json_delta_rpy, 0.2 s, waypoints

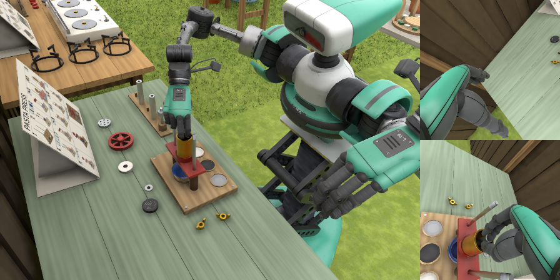R 509 -91 969, 1 1 -100, 50 86 2, 7, tips 16 33 124, 24 56 125, 6 55 125, -10 43 55, -22 42 51. L 459 398 1185, 0 0 -100, -95 30 0, 96, tips 15 12 123, 21 -106 124, 4 -106 125, -13 -107 122, -28 -104 102. Base. Camera 836 561 1592, -40 -63 -67, -86 51 3

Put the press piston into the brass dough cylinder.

{"right": {"position": {"x": 0.0, "y": 0.0, "z": -2.0}, "grip": 0.05, "thumb": {"thumb_x": 0.0, "thumb_y": -1.0, "thumb_z": 0.0}, "index": {"index_x": 0.0, "index_y": 1.0, "index_z": 0.0}, "middle": {"middle_x": 0.0, "middle_y": 1.0, "middle_z": 0.0}, "ring": {"ring_x": -0.1, "ring_y": -0.6, "ring_z": 0.2}, "little": {"little_x": 0.7, "little_y": -0.9, "little_z": 0.9}}, "left": {"position": {"x": 0.4, "y": 0.1, "z": 0.7}, "rotation": {"roll": 0.4, "pitch": -0.1, "yaw": 0.0}}, "base": {"forward": 0.0, "left": 0.4, "turn_left": 0.0}}
